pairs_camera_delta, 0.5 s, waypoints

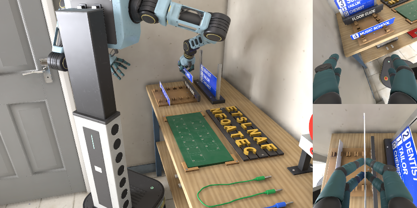R 171 -205 1507, -6 48 88, 98 -13 14, 0, tips 19 -6 130, 19 7 131, -19 7 131, -19 -6 131. L -203 -207 1573, 76 59 28, -18 60 -78, 112, tips 19 66 131, 19 -66 131, -19 -66 131, -19 66 131. Base. Camera 675, -5 -89 -45

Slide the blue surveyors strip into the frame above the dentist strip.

R: position x=+100 y=-105 z=-31 rotation rx=+0.1 ry=-0.2 rz=+0.1 thumb thumb_x=+0 thumb_y=+14 thumb_z=-8 index index_x=+0 index_y=-22 index_z=-14 middle middle_x=+0 middle_y=-23 middle_z=-14 ring ring_x=+0 ring_y=+25 ring_z=-15 | L: position x=+0 y=+0 z=+0 | base forward=+0 left=+0 turn_left=+0.0
